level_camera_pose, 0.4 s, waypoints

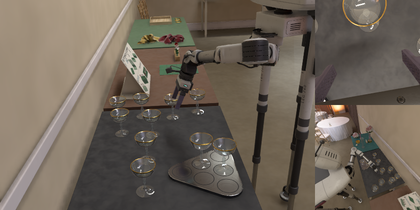R 53 641 1387, -37 93 -3, -7 0 100, 110. Base. Camera 826, -2 43 90, 100 6 0
R513660597463593497493500600110 B500500500

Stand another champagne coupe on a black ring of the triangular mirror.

R513660597463593497494501600110 B504475507
